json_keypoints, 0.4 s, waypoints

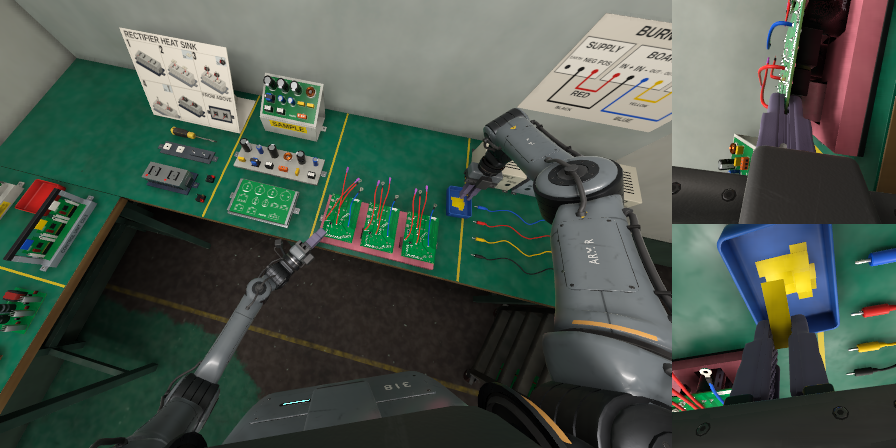R 498 -521 84, -25 10 -96, -38 -92 0, 14. L 435 13 56, 62 -79 0, 0 0 -100, 2. Base. Camera 212 -8 818, 31 -4 -95, -14 -99 0
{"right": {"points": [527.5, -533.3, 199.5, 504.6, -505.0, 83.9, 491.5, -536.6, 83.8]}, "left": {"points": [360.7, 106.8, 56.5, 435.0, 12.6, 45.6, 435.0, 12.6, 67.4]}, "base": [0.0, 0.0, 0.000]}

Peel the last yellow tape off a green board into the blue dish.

{"right": {"points": [529.5, -541.1, 156.0, 504.5, -519.9, 40.1, 496.8, -538.5, 40.1]}, "left": {"points": [360.6, 107.8, 56.4, 434.8, 13.5, 46.5, 434.8, 13.5, 66.5]}}
